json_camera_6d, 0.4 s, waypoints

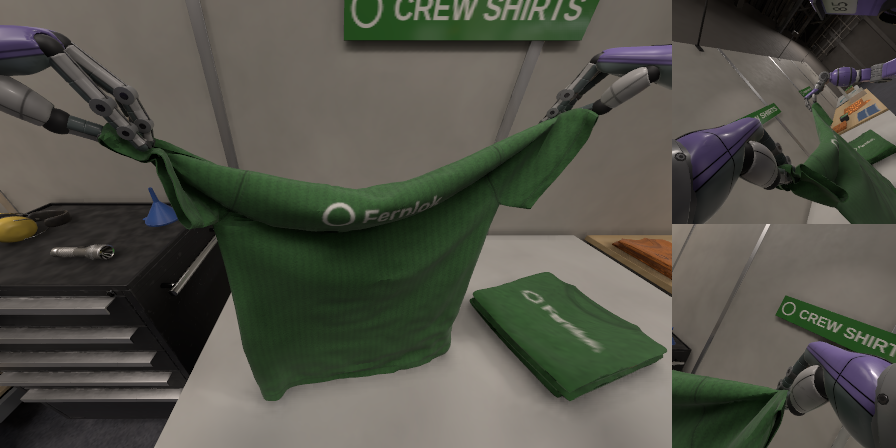R 357 -169 369, -35 46 81, -29 -88 37, 0, tips 15 46 122, 22 51 126, 4 43 124, -13 47 122. L -221 -92 245, 49 48 73, -72 70 2, 0, tips 13 -43 124, 23 -50 125, 8 -53 127, -13 -47 121. Base. Head 0 32. Camera 1391, 0 -85 -53
{"right": {"position": [0.357, -0.169, 0.369], "rotation": [-0.890, 0.104, -0.444, -0.290, -0.881, 0.375], "gripper": 0.000, "thumb": [0.015, 0.046, 0.122], "index": [0.022, 0.051, 0.126], "middle": [0.004, 0.043, 0.124], "ring": [-0.013, 0.047, 0.122]}, "left": {"position": [-0.221, -0.092, 0.245], "rotation": [0.500, 0.532, -0.683, -0.716, 0.698, 0.021], "gripper": 0.000, "thumb": [0.013, -0.043, 0.124], "index": [0.023, -0.050, 0.125], "middle": [0.008, -0.053, 0.127], "ring": [-0.013, -0.047, 0.121]}, "base": [0.000, 0.000, 0.000], "head": [-0.001, 0.558]}

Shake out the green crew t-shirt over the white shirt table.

{"right": {"position": [0.341, -0.133, 0.440], "rotation": [-0.904, 0.102, -0.416, -0.285, -0.868, 0.406], "gripper": 0.000, "thumb": [0.019, 0.073, 0.107], "index": [0.019, 0.027, 0.115], "middle": [0.005, 0.036, 0.120], "ring": [-0.013, 0.048, 0.122]}, "left": {"position": [-0.235, -0.066, 0.317], "rotation": [0.572, 0.485, -0.662, -0.695, 0.715, -0.077], "gripper": 0.000, "thumb": [0.019, -0.077, 0.106], "index": [0.018, -0.028, 0.115], "middle": [0.004, -0.040, 0.119], "ring": [-0.013, -0.047, 0.121]}, "base": [0.000, 0.000, 0.000], "head": [-0.001, 0.559]}
